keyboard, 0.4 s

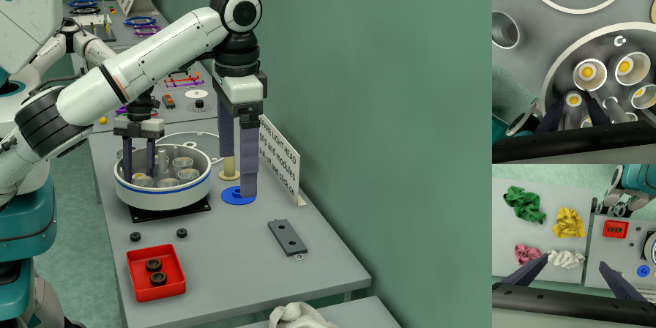R -14 462 855, 0 100 0, -27 0 96, 128. L -295 810 1443, -5 97 -23, 98 0 -21, 50. Camera 866, 0 47 88, 100 0 0

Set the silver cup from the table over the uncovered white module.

L> r14 w1
